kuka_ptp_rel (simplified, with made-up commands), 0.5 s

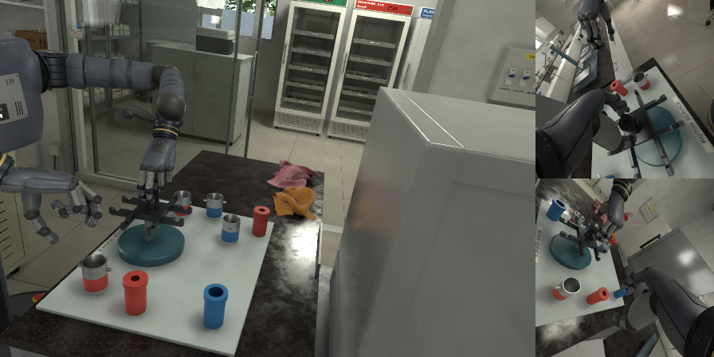R joints 34 64 -19 115 84 -62 -26, 525 -270 227, 34 6 -94, 53 81 24, 47, tips 15 16 124, 23 77 125, 6 77 125, -10 40 66, -21 40 59. L joints 91 30 -94 94 102 -52 -19, 526 -2 175, 0 0 -100, -20 98 0, 43, tips 15 -17 124, 24 -75 125, 6 -75 125, -10 -40 64, -22 -40 57. Torso joints 682. Camera 935 -724 599, -16 90 -40, 97 23 13

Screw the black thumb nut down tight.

R: PTP_REL {A1 -0.57, A2 0.04, A3 0.03, A4 -0.05, A5 -0.09, A6 0.46, A7 -0.28}
L: PTP_REL {A1 3.06, A2 -1.68, A3 -3.89, A4 12.54, A5 -36.94, A6 -8.08, A7 68.46}
L: GRIP(41.9)
L: SET_ring({ring_x 0.1, ring_y 0.1, ring_z 2.8})
SET_torso({t1 3.1})
